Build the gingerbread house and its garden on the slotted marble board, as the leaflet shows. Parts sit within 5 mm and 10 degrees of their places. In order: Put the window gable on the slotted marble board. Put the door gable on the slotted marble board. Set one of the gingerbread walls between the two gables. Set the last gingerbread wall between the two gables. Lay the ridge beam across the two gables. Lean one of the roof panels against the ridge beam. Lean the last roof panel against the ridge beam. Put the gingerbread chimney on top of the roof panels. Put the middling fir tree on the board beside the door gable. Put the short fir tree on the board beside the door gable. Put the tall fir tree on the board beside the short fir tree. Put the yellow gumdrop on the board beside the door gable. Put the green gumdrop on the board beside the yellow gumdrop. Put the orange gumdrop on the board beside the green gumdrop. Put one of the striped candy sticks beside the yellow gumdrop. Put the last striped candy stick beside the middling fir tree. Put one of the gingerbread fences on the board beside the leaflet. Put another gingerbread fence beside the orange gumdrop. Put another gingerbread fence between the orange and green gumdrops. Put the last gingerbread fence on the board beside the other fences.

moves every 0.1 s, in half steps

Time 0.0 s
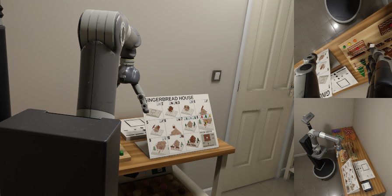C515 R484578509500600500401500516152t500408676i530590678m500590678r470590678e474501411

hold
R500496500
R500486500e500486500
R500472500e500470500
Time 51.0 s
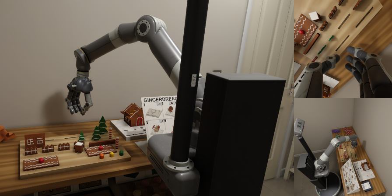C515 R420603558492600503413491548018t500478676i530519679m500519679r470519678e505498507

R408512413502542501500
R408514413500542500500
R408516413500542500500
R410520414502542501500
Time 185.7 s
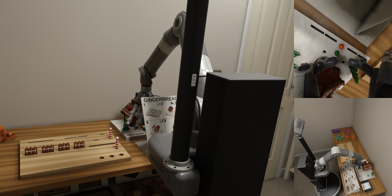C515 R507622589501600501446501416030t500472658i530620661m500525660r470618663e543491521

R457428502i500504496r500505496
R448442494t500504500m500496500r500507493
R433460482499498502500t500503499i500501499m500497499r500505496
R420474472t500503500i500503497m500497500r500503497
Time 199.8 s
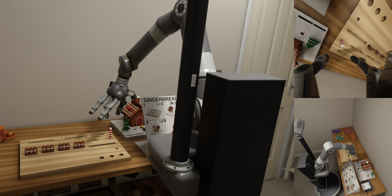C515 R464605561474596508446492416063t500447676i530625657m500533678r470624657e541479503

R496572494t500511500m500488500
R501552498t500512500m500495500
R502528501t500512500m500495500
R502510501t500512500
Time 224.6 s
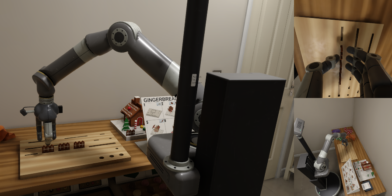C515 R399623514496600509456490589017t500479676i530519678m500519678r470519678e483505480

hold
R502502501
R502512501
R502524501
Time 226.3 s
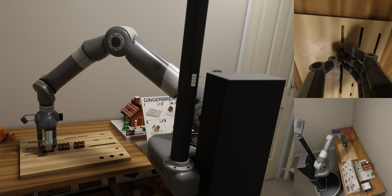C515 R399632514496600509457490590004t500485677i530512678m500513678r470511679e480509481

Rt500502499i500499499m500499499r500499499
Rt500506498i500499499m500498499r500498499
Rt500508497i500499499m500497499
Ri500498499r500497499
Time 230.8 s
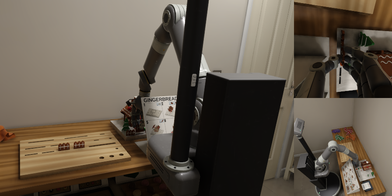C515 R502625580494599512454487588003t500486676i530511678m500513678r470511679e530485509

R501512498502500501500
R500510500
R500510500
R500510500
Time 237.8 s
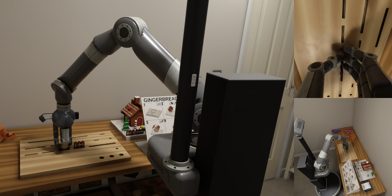C515 R414631521496599509457490590004t500484676i530511678m500511679r470510679e487501483

Rt500501500i500499500m500498499r500499499
Rt500504498i500499499m500497498r500499498
R500502500t500505498
Rt500506498i500498499m500496498r500497499
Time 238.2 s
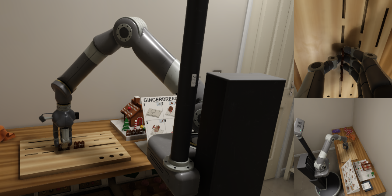C515 R414632521496599509457490590003t500484676i530510678m500511679r470510678e487501483

hold
hold
R500486500
R500472500
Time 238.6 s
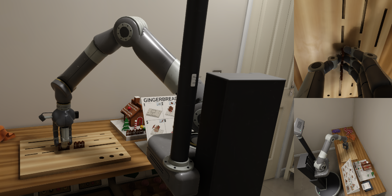C515 R414630521496599509457490590003t500484676i530510678m500511678r470509678e488500483

R502462501
R502458501
R500450500
R502440501
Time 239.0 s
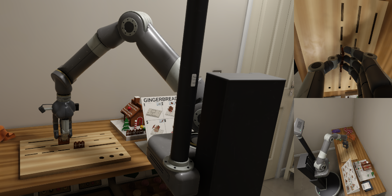C515 R414619521495599509457490590003t500484676i530510678m500511678r470509678e491496481

R509442509
R518450519
R535456538
R554460556
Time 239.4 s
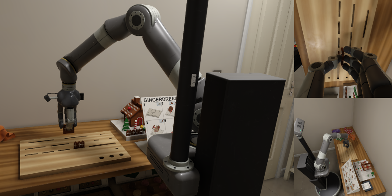C515 R420608527495599509457490590003t500484676i530510678m500511678r470509678e498490481

R572466573500498500500
R583474583
R585480588
R585482588
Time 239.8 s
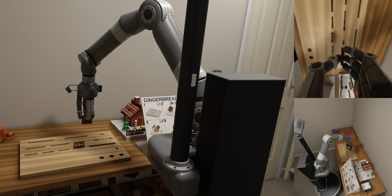C515 R438603546495599509456490589003t500484676i530510678m500511678r470509678e508484487

R591484584
R595488581
R599492577502498501500
R601496571
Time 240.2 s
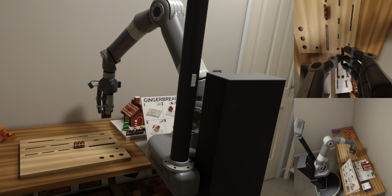C515 R460601563494599510455489589003t500484676i530510678m500511678r470509678e518481492

R607498565
R608504561501500498500
R610508558
R613510552m500495499r500499500
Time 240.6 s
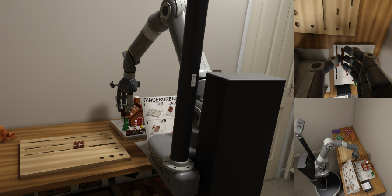C515 R484602577495599510455489589003t500484676i530510678m500511678r470509678e527479497

R613512546
R615518542
R612522543502498501500
R607528541
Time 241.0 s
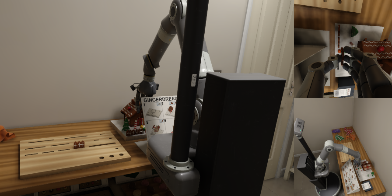C515 R509606586494599511454488588003t500484676i530510678m500510679r470510678e536479502

R590538533
R570548526
R547558517
R532564512
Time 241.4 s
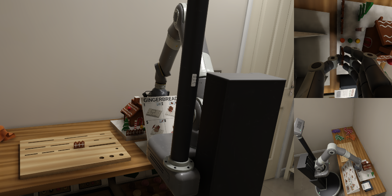C515 R523618591494599510454488588003t500484676i530510678m500510679r470510678e541483510

R517556506e493522530
R506540501
R500520500503500499500
hold
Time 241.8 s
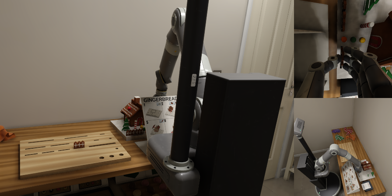C515 R525625592495599511454488588003t500484676i530510678m500510679r470510678e540487515

hold
hold
R498502499
R500506500498498499500
R499510502
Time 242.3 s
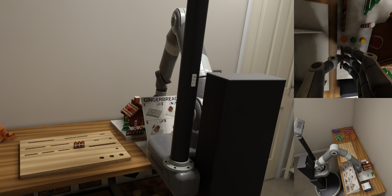C515 R525626592495599511454488588003t500484676i530510678m500510679r470510678e539487515

R499512502
R500512500
R500510500
R500510500
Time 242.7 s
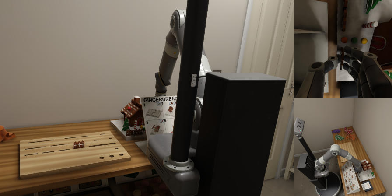C515 R525629592495599510454488588003t500484676i530510678m500510679r470510678e539489517

R500510500
R500510500
R500510500
R500512500
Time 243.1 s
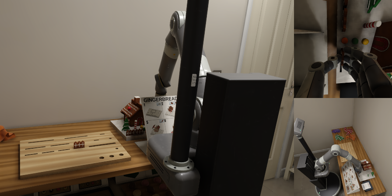C515 R524631592495599511454488588003t500484676i530510678m500510679r470510678e539490518

R501510498
Ri500499500m500494497r500498499
hold
hold
Rm500496498
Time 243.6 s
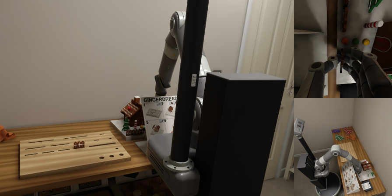C515 R524632592495599511454488588004t500484676i530510678m500511679r470510678e539490519

Rt500502499i500499500m500498499r500499500
Rt500499500i500501500m500501500r500501500
Rt500498500i500502500m500502500r500502500
Rt500496500i500504500m500503500r500504500
Rt500495500i500505500m500504500r500505500
Rt500495500i500507500m500507500r500508500
Rt500498500r500506500
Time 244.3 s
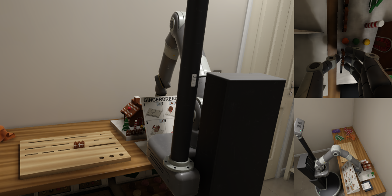C515 R525632592495599511454488588013t500479676i530515678m500516679r470515678e539490519

hold
Rm500501500
R500498500
R500482500
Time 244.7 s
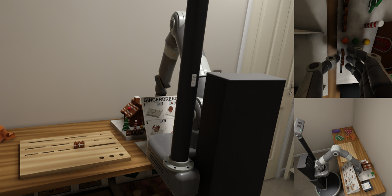C515 R525631592495599510454488588018t500479676i530519678m500519679r470519678e539490519

R500462500
R498452499
R492452498
R473458492
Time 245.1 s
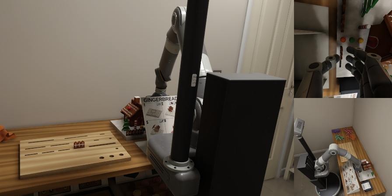C515 R523621592495599511454488588018t500479676i530519678m500519679r470519678e539486514

R453462483
R425468472
R401476465
R388480461498502499500
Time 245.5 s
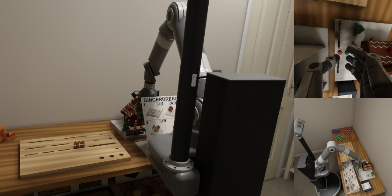C515 R505615585495599511454488588018t500479676i530519678m500519679r470519678e534483507

R382480459
R383482452
R386488447
R386494441
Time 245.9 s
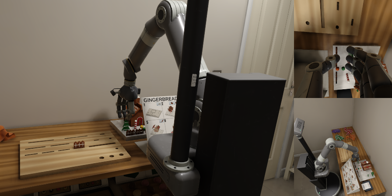C515 R479611574495599510455489588018t500479676i530519678m500519679r470519678e524483501

R392498434498502499500
R398502426
R400506421
R407514415499500502500
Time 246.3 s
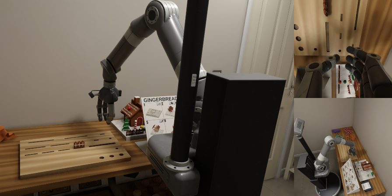C515 R456612557496599509455490589018t500479676i530519678m500519679r470519678e514484494

R413520411
R417522409499502502500
R419522408
R430524417
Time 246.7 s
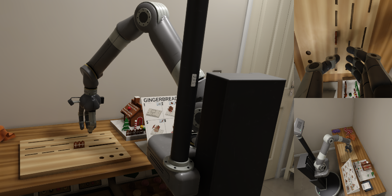C515 R440617540496600509456490589018t500479676i530519678m500519679r470519678e505487487

R444524435500500500500
R463524456
R478524477
R491516491
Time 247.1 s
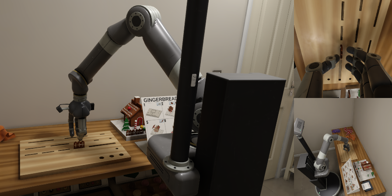C515 R430622529496600509457490590018t500479676i530519678m500519679r470519678e498490483

R499506497
hold
hold
R502518501
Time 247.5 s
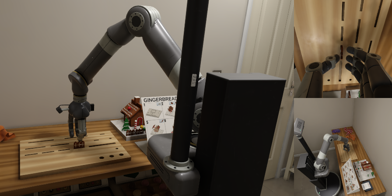C515 R430623529496599509457490589018t500479676i530519678m500519679r470519678e498491483

R502538501e481518502
R500542500
R500532500
R500516500
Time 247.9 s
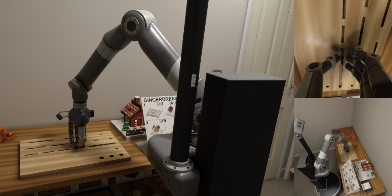C515 R430631529496600509456490590018t500479676i530519678m500519679r470519678e494494484

hold
hold
Rt500505500i500495500m500494500r500495500
Rr500494500
Rt500505500i500494500m500494500r500494500
